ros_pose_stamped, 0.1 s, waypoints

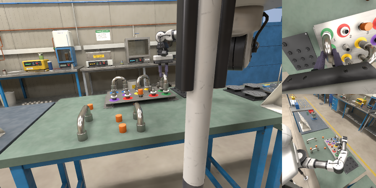R 769 17 145, 0 -1 -100, 0 100 -1, 25. Base. Camera -150 311 313, 95 -15 -29, -17 -98 -6
pose: {position: {x: 0.7686, y: 0.0166, z: 0.1449}, orientation: {x: 0.000, y: -1.000, z: 0.005, w: 0.000}}
gripper: {position: 0.0251}
base: {forward: 0.0000, left: 0.0000, turn_left: 0.000}

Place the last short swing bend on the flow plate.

pose: {position: {x: 0.7683, y: 0.0164, z: 0.1264}, orientation: {x: 0.002, y: -1.000, z: 0.001, w: -0.006}}
gripper: {position: 0.0141}
base: {forward: 0.0006, left: 0.0004, turn_left: 0.001}
